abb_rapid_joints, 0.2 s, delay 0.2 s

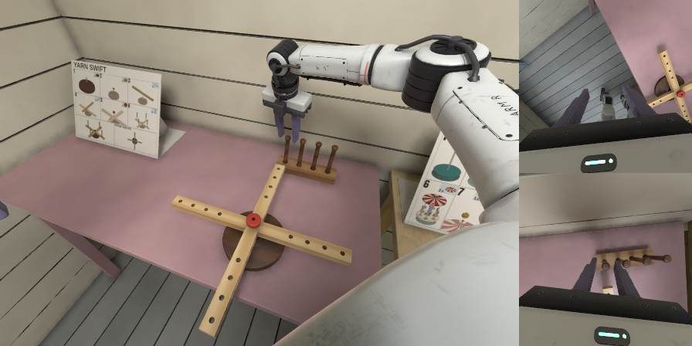R joints 96 42 -105 62 -96 80 -94, 609 -416 959, 11 -23 -97, -90 -43 0, 42. L joints 111 45 -88 97 108 -105 72, 450 220 1140, 0 0 -100, 29 -96 0, 80. Torso joints 407. Base. Head -30 45. Camera 140 -40 1378, 61 -35 -71, -50 -87 0
T_ROB_R: MoveAbsJ [95.5,41.9,-105.4,62.1,-95.9,80.4,-94.2], vmax, fine, tool0;
T_ROB_R: g_MoveTo 41.5;
T_ROB_L: MoveAbsJ [111.1,44.5,-87.9,96.8,107.5,-104.9,72.0], vmax, fine, tool0;
T_ROB_L: g_MoveTo 79.6;
Set_torso [406.9];
Set_base [0.0,0.0,0.0];
Set_head [-29.8,45.0];

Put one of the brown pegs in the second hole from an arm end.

T_ROB_R: MoveAbsJ [92.5,41.1,-107.3,60.4,-95.8,75.9,-94.1], vmax, fine, tool0;
Set_base [0.0,-0.1,0.0];
Set_head [-29.6,45.0];
